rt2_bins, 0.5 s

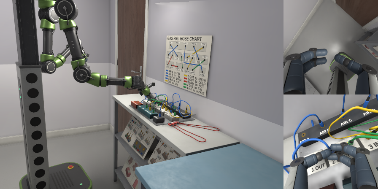R 637 -368 909, 66 -20 -73, -42 -90 -14, 0, tips 0 -7 128, 12 8 130, -12 -2 127. L 357 343 1057, 11 33 -94, 48 -84 -24, 16, tips 0 17 130, 12 -16 131, -12 -16 130. Base. Camera -300 -1572 1334, 54 80 -24, 83 -55 3

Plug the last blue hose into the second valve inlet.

0 131 127 127 128 128 128 254 128 128 128 128 128 128 128 128 128 128 128 128 128 128 128 222 128 128 128 128 128 128 128 128 128 128 128 128
